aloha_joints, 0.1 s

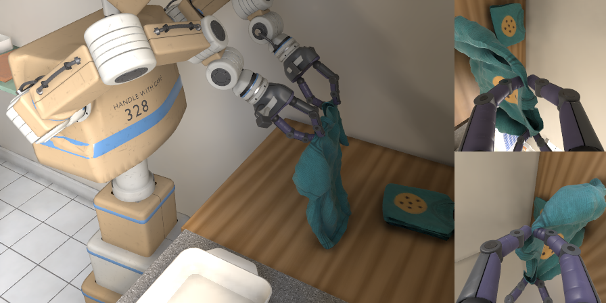R joints 131 6 -109 102 -59 -19 1, 531 -29 1201, 79 22 -57, -58 1 -81, 0, tips 0 -6 147, 0 9 147. L joints 135 18 -114 112 -60 -19 0, 532 123 1201, 80 -13 -58, 58 0 81, 0, tips 0 3 145, 0 -13 145. Torso joints 543. Base. Camera 693 -826 1720, -34 74 -58, 91 42 0
[2.356, 0.309, -1.992, 1.952, -1.050, -0.333, -0.003, 0.00, 0.000, 0.003, 0.145, 0.000, -0.013, 0.145, 2.279, 0.112, -1.897, 1.781, -1.036, -0.335, 0.020, 0.00, 0.000, -0.006, 0.147, 0.000, 0.009, 0.147, 0.543, 0.000, 0.000, 0.000]

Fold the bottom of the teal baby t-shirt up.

[2.396, 0.312, -1.959, 2.074, -1.110, -0.267, 0.123, 0.00, 0.000, -0.027, 0.123, 0.000, 0.031, 0.114, 2.306, 0.115, -1.847, 1.900, -1.113, -0.288, 0.151, 0.00, 0.000, 0.030, 0.121, 0.000, -0.039, 0.108, 0.543, 0.000, 0.000, 0.000]
